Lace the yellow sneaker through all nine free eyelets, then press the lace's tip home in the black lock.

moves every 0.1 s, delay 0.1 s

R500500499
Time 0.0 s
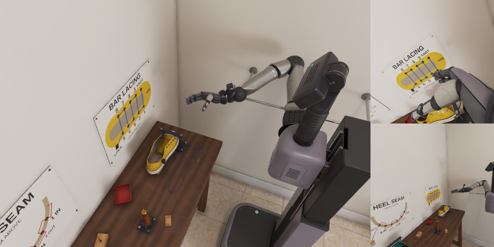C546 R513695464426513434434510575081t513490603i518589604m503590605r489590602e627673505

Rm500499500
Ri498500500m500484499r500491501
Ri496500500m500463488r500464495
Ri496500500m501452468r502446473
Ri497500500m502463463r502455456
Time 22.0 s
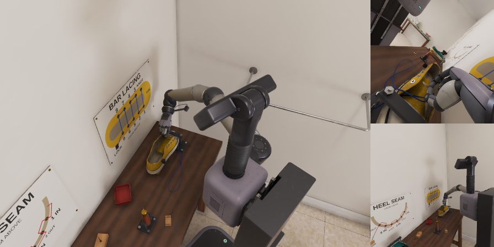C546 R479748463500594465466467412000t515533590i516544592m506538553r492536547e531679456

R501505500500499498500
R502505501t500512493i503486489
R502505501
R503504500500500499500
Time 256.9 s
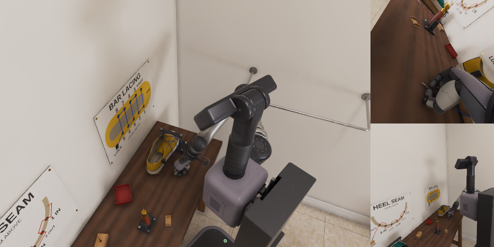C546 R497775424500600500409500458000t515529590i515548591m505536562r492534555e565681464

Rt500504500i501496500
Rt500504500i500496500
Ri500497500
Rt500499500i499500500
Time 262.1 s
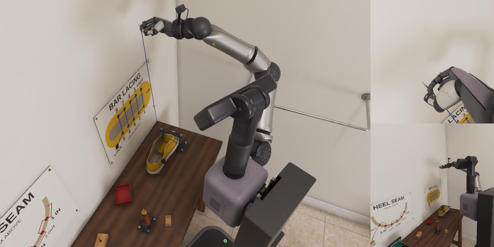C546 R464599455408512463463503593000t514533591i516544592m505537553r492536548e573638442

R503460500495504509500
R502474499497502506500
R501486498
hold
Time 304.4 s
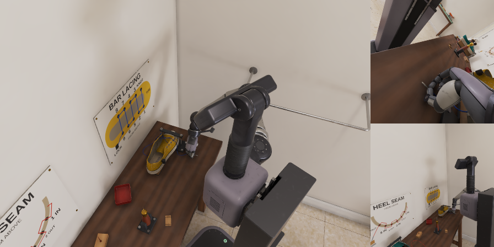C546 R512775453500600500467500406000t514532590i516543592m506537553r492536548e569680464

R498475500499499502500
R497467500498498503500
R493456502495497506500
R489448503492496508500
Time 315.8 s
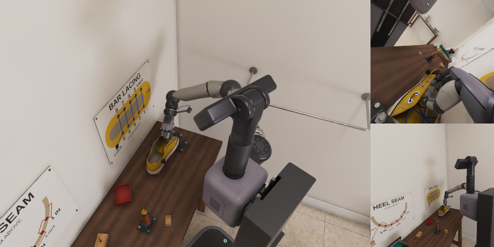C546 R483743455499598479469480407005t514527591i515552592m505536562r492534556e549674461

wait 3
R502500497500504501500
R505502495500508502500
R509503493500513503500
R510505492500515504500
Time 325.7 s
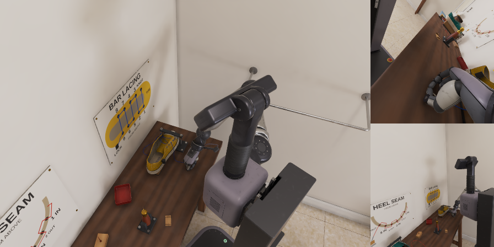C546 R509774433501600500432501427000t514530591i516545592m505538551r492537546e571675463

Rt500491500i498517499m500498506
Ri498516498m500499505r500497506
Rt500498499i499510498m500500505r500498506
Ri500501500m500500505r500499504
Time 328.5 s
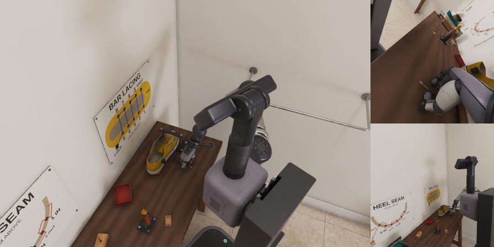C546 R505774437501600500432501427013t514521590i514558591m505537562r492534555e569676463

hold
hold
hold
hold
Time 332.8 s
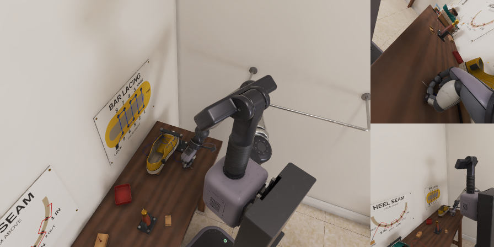C546 R506775437500600500426500433000t515533590i516544591m505538553r492536547e570676463

R499484499
R500475499500501500500
R500468499498502499500
R498458500493505497500
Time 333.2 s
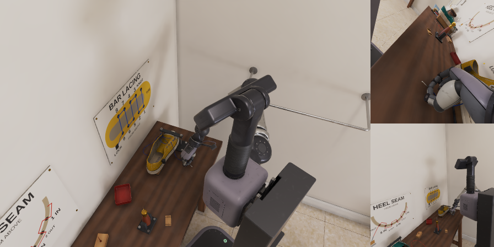C546 R506767437500600499425500434000t515533590i516544591m505538553r492536546e572671462

R495448502487509494500
R493436503480513491500
R493428503476516490500
R493422503474516490500
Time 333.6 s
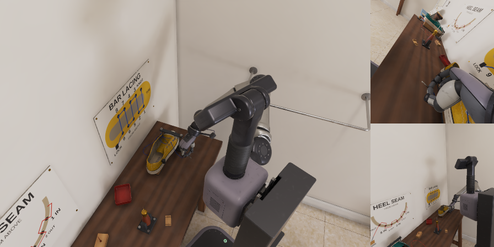C546 R504747437507597479416494446000t515533590i516544591m505538553r492536546e580664458

R494421503474516491500
R494421503475515492500
R494421503475514493500
R494421503476512494500
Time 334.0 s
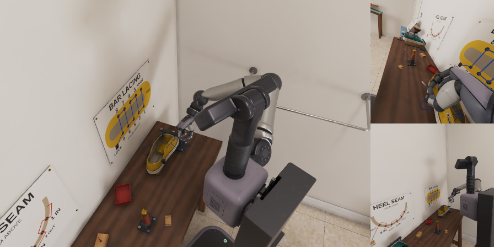C546 R502719437510586449407490465000t515533590i516544591m505538553r492536546e586660454

R494421503476511494500e509493493
R494421502477511494500
R494422502478510494500
R495422502479510495500
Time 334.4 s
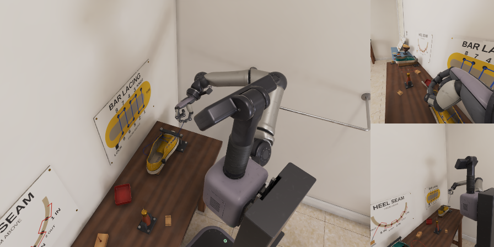C546 R500691438507568427403489481000t515533590i516544591m505538553r492536546e588656451

R495422502480509495500
R495421501480509495500e499490494
R494422501481508496500e497496498
R494422501481508496500e496497500
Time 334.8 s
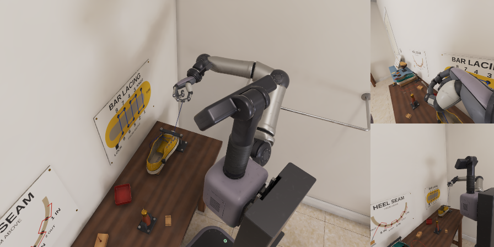C546 R498663438501548412401491494000t515533590i516544591m505538553r492536546e588652449

R495422501481508497500e493493498
R495422500482507497500e492491497
R496422499482507498500e489488495
R497424499483507498500e489485493
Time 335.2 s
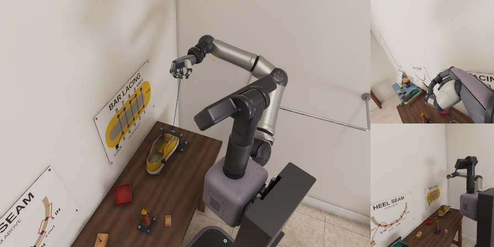C546 R497635439494528404400495504000t515533590i516544591m505538553r492536546e585649448

R498428499484506499500
R500437498486505500500
R502449497489504501500
R502464498492503501500
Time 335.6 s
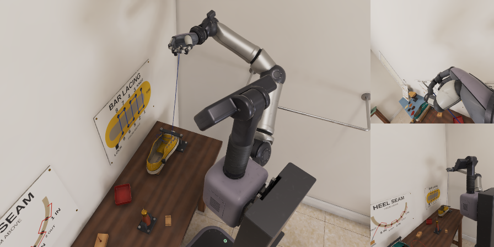C546 R496612439488512401401497512000t515533590i516544591m505538553r492536546e581644445

R502476498
R501486498497501500500
hold
hold
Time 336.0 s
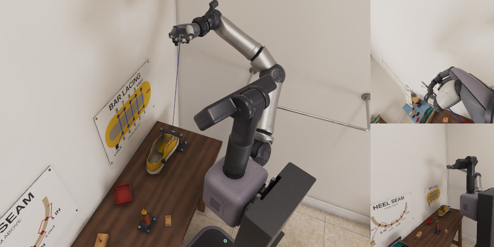C546 R497605438486507401401497513000t515533590i516544591m505538553r492536546e580642444

R499500499
hold
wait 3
R499501499
hold
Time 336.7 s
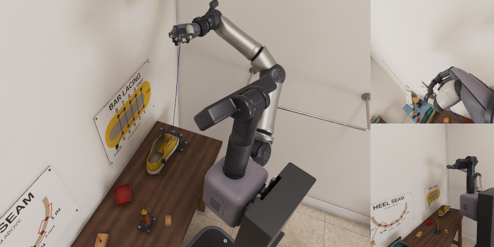C546 R497606438486507401401497514000t515533590i516544591m505538553r492536546e580642444

hold
hold
R499499498
hold
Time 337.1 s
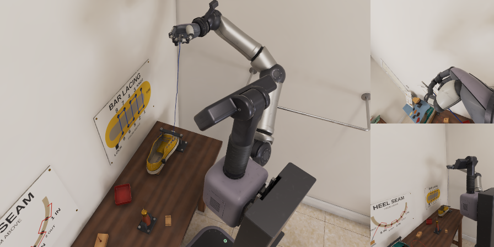C546 R497606439486507401401497514000t515533590i516544591m505538553r492536546e580642444

hold
R499496498
R500494498
R500493498
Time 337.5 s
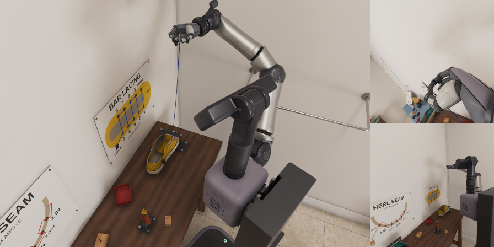C546 R497605438486507401401497514000t515533590i516544591m505538553r492536546e580642444

R500493498
R500492498
R500492498
R500492498
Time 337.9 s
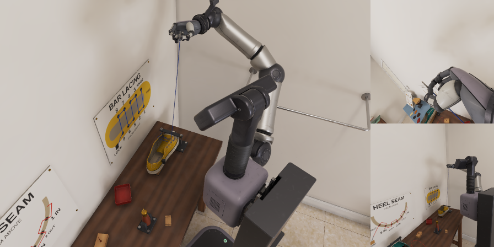C546 R497602438486507401401497514000t515533590i516544591m505538553r492536546e579641443

R500492497
R500492497
R500492497
R500500498
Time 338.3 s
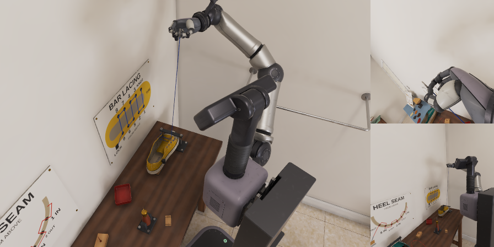C546 R497600438486507401401498514000t514533590i516544592m505538553r492536546e578640442

hold
hold
hold
hold
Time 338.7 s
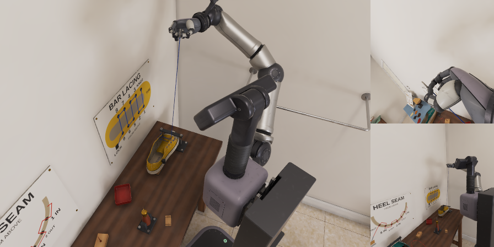C546 R497601438486506401401497514000t514533590i516544592m505538553r492536546e578641443

hold
R500508498
R499520499500499501500
R498541500498498502500e518525516
R496561502495497504500e523537522
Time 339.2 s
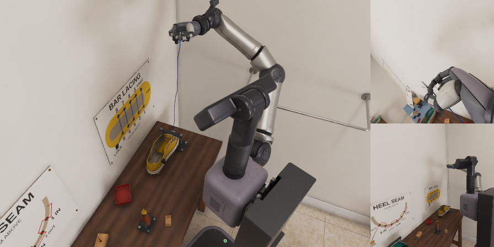C546 R497607438487506401401496513000t515533590i516544592m505538553r492536546e581644445

R496576504492498506500e527547524
R497583505490500508500
R500585504488504509500
R503585504488507510500
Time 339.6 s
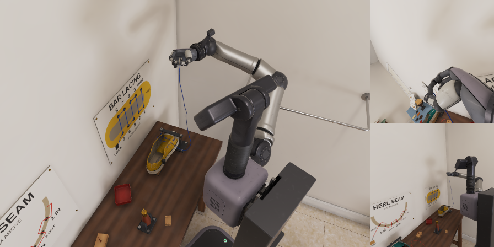C546 R496635440487493401402489513000t515533590i516544592m505538553r492536546e591661453

R506585503489512511500
R506586502490515510500
R501585498492518507500
R494584493494519502500
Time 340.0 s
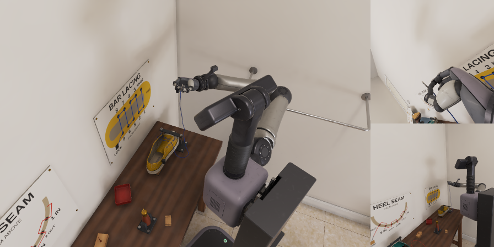C546 R497664442473477406407480531000t515533590i516544592m505538553r492536546e601680453

R485581487493518493500
R478577482491515484500
R477572478488512475500
R480567476486509469500
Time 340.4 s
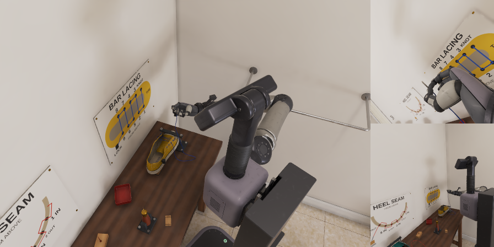C546 R490692437452473417414498550000t515533590i516544592m505538553r492536546e602686453

R487562480485508466500
R492559486486508465500
R496555494488509464500
R498552500490510464500
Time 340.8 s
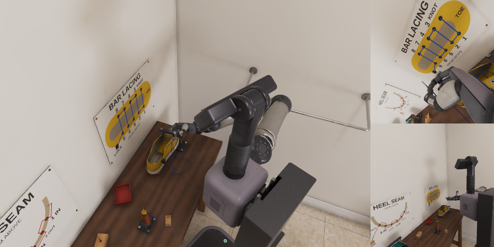C546 R487713432434482427427541555000t515533590i516544592m505538553r492536546e602687453

R501546506492511464500
R503541511493512463500
R506533514496513463500e478453505
R507526516499513463500e472445502
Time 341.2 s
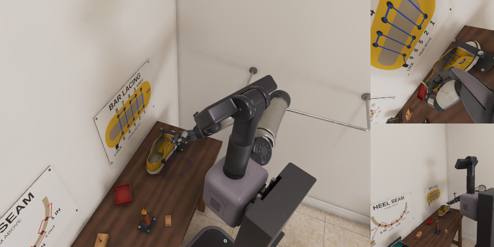C546 R487729436423508437461572557000t515533590i516544592m505538553r492536546e597678455

R508516514504512463500e466440497
R508508513508511464500e458433490
R508501509513509465500e453435484
R508500507517508466500
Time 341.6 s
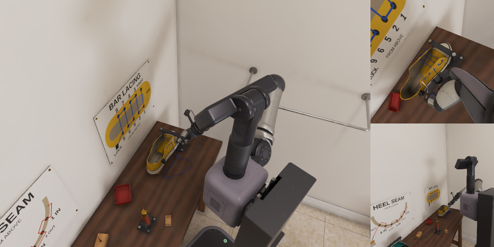C546 R490735441426545450502575566000t515533590i516544592m505538553r492536546e584656453

R508501504520506468500
R507504501523505469500
R505507500526503472500
R503511499528502474500
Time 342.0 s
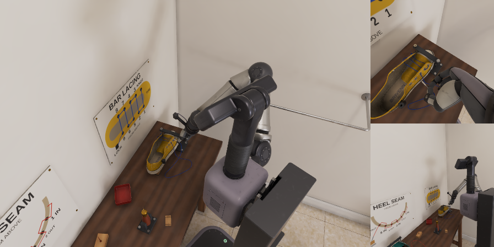C546 R494737443448580472532549581000t515533590i516544592m505538553r492536546e563640444

R501515499529501477500
R499516498527500480500
R496515499522499485500
R494513500516499490500
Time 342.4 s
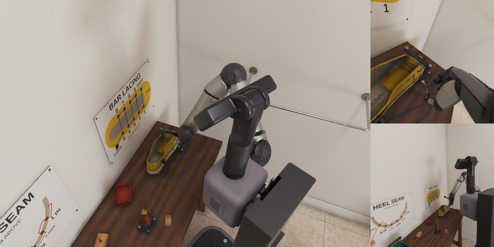C546 R495743444470595501540512591000t515533590i516544592m505538553r492536546e538637434

R492512502509499495500
R490510503
R492506503501500499500
R496503501
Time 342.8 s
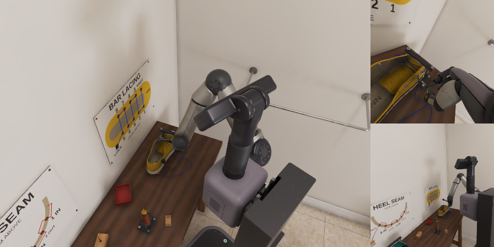C546 R492747445475596508540503592000t515533590i516544592m505538553r492536546e530641432

hold
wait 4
R501499500
hold
hold
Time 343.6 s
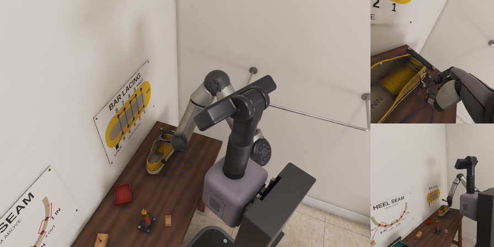C546 R492747446475597508540503592000t515533590i516544592m505538553r492536546e529641432

hold
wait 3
R499499499500500498500
R498498499499499495500
R497498499497498491500
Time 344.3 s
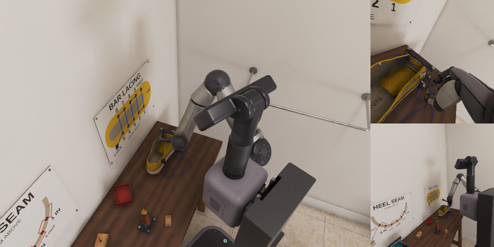C546 R492747446476597508540502592000t515533590i516544592m505538553r492536546e529641432

R496498499496498488500
R495498499496498487500
R495498499496498487500
R495498499497498489500
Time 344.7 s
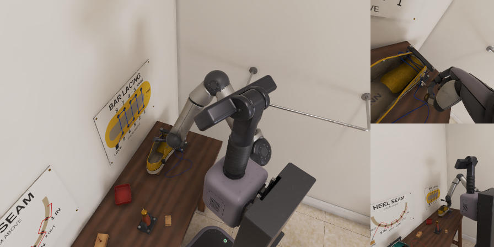C546 R491746445490599503538501593000t515533590i516544592m505538553r492536546e528642432

R495498499497499491500
R494499500498499493500
R494499501
R494500501
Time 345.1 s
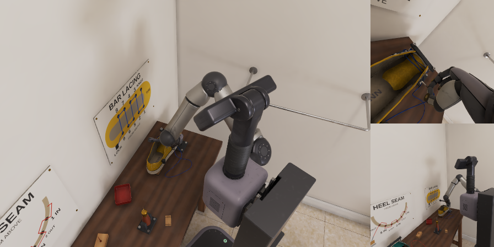C546 R489746445501600500536500593000t515533590i516544592m505538553r492536546e526644433

R494500502
R494500502
R493500502
R493500502
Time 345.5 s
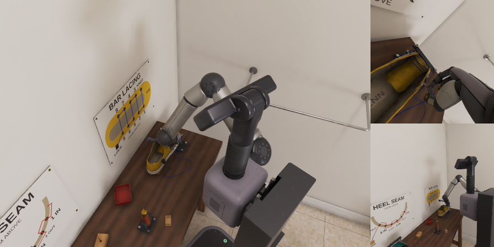C546 R487746446501600500536500593000t515533590i516544592m505538553r492536546e525645433

R493500501500500501500
R494500501
R495500501501500501500
R496500501501500501500
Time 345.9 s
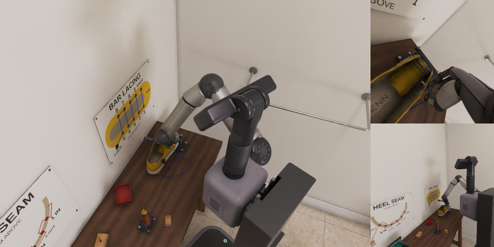C546 R485746447501600499536500593000t515533590i516544592m505538553r492536546e525646433

hold
hold
hold
Rt503510494i502490493
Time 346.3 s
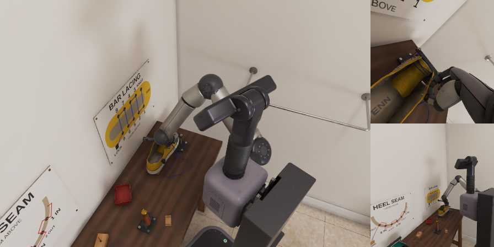C546 R484747447500600500536500593000t515533590i516544592m505538553r492536546e524646433

Rt501504498i501496498
Rt500499500i500501500
Rt500498500i500502500
Rt499496500i499504500
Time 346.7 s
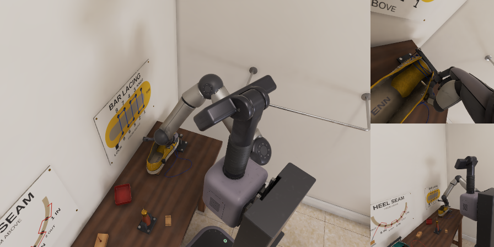C546 R484747447500600500536500593000t515532590i516544591m505538553r492536546e524646433

Rt500495500i500505500
Rt500495500i499508500m500499504r500499504
Ri499506500m500500505r500498506
Rm500500505r500498507
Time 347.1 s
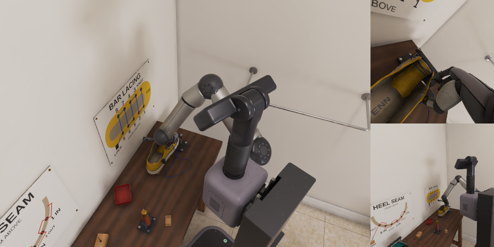C546 R484747447500600500536500593004t515527590i516552591m505537555r492535550e524646433

Rm500500505
Rt500499500m500500505r500500503
Rr500500502
Rm500500502
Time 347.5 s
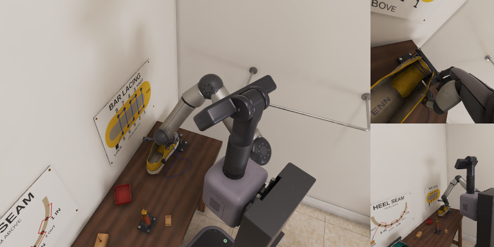C546 R484747447500600500536500593006t515526590i515553591m505537561r492534555e524646433

hold
hold
R503500498500502501500
R505501498501505502500
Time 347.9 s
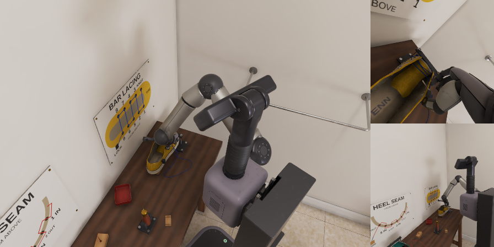C546 R484747447500600500537500593006t515526590i515553592m505537562r492534555e524646433

R506501497501506503500
R506501497501506503500
hold
hold
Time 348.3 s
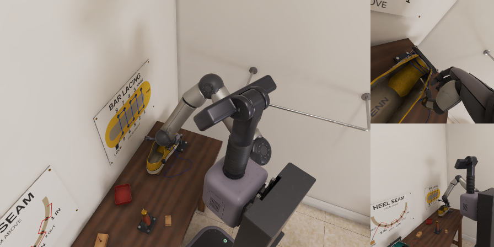C546 R486747447496600501543500590006t515526590i515553592m505537562r492534555e525646433

hold
Rt500504500i500496500
R500500499t500505500i500495500
hold
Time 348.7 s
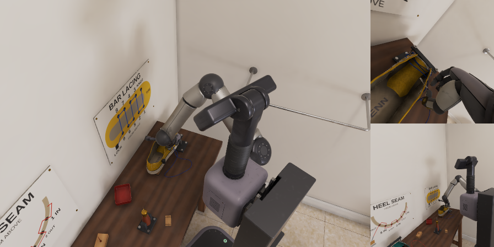C546 R486747447496600501543500590003t515528590i515550592m505537562r492534555e525646433

Rt500503500i501495500
Rt500502500i501495500
Rt500502500i501495500
Rt500503500i500496500
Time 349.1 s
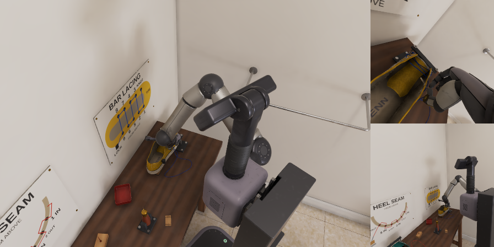C546 R486747447496600501543500590000t515531591i516545592m505537562r492534555e525646433

Rt500504500
Rt500504500
Rt500504500i501495498
Rt500505499i501495498
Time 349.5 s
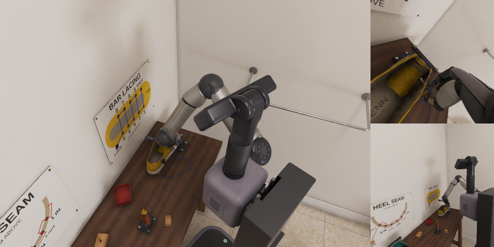C546 R486747447496600501543500590000t514534591i516543592m506537562r492534555e525646433

Rt500505499
Rt500506499
hold
R500499500500500499500t501504497i501496497
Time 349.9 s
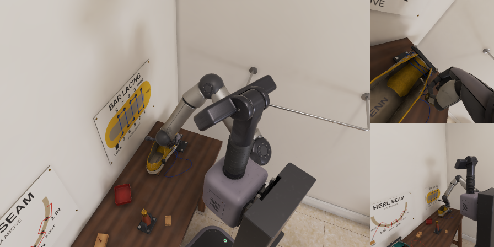C546 R486747447496600501543500590000t514535592i516543593m506537562r492534555e525646433

R497499500498500495500t502508494i502492494m500500499r500500499
R495498501497500492500t503513491i503487490m500500497r500500497
R495499500497500493500t503516489i503485488
Rm500500497
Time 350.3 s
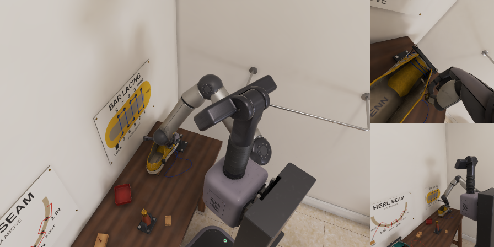C546 R485747447503600499543500590000t514535591i516542592m506537560r492534553e523648434

Rm500500497r500500498
R500499499500500499500r500500498
Rm500500497r500500498
Rr500500498
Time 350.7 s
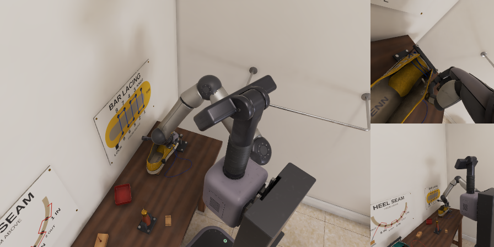C546 R485747447505600498543500590000t514535591i516542592m506537557r492534551e523648434

Rm500500498r500500498
Rm500500498r500501498
Rm500500498r500501498
Rm500501498
Rr500501499
hold
Rr500501499
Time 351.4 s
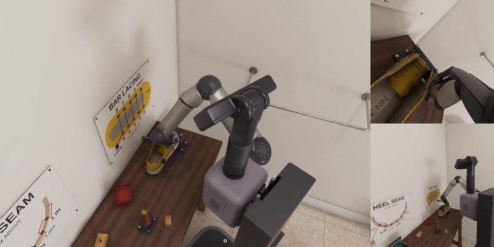C546 R485747447505600498543499590000t514535591i516542592m506538553r492536547e523648434

Rr500501499
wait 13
Rt503514490i503487489r500500501
Rt502506495i501495495m500499504r500499503
Rt501496499i500505499m500499507r500499504
Rt501491500i499509500m500499506r500497506
Rr500498506
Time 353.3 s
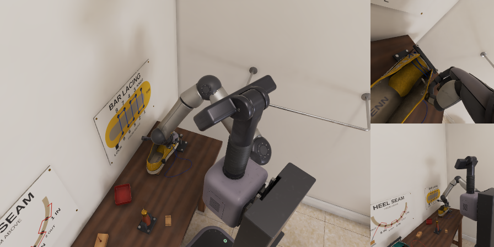C546 R485747447505600498543500590000t515533590i516546591m506537558r492535551e523648434

Ri499506501m500500504r500499505
Rt500498500
hold
hold
